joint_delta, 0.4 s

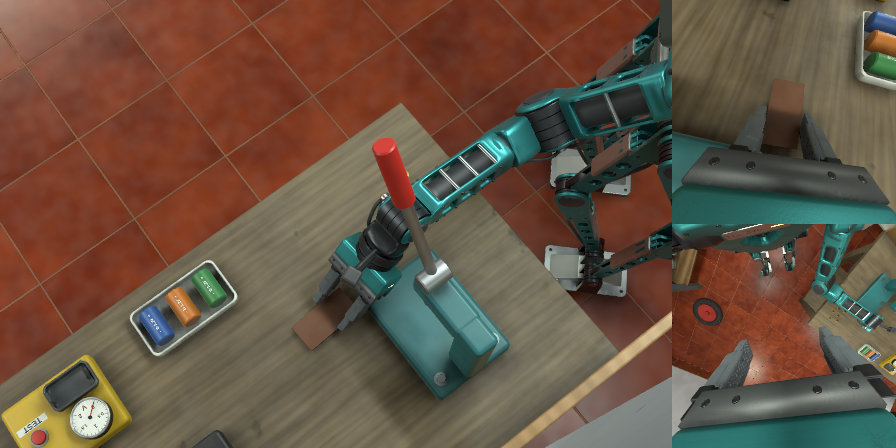R joints 158 0 -103 58 -23 115 -115, 282 27 553, 0 0 -100, 0 100 0, 94. L joints 40 -6 48 81 145 62 3, 549 526 22, 44 52 -73, 77 -64 0, 49. Torso joints 233. Camera 429 850 1379, 10 -32 -94, -99 -14 -5

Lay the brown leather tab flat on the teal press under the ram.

R500499500499500500500500 L556457473517332553643488
